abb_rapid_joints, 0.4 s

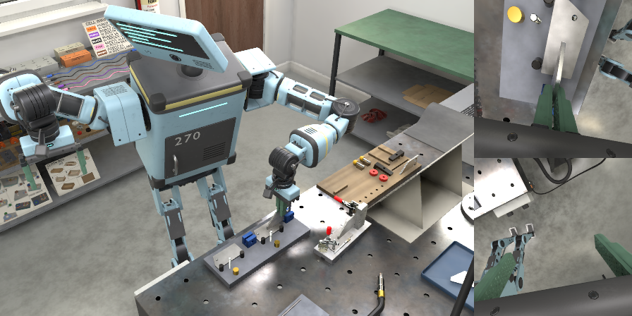R joints 25 122 12 98 126 -103 14, 337 -482 425, 0 0 -100, 0 -100 0, 110. L joints 96 39 -91 117 78 -87 0, 400 141 73, 0 0 -100, -98 -19 0, 4. Torso joints 471. Base. Camera 1329 -505 1125, -71 37 -59, 48 88 -2
T_ROB_R: MoveAbsJ [25.4,122.3,12.5,98.3,125.8,-103.1,14.0], vmax, fine, tool0;
T_ROB_R: g_MoveTo 110.0;
T_ROB_L: MoveAbsJ [96.1,38.6,-90.8,117.2,77.9,-87.0,-0.1], vmax, fine, tool0;
T_ROB_L: g_MoveTo 4.3;
Set_torso [471.1];
Set_base [0.0,0.0,0.0];

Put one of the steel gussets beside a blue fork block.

T_ROB_L: MoveAbsJ [95.8,38.6,-90.9,116.9,77.5,-86.7,-0.2], vmax, fine, tool0;
T_ROB_L: g_MoveTo 0.0;
Set_base [-0.1,0.0,0.0];
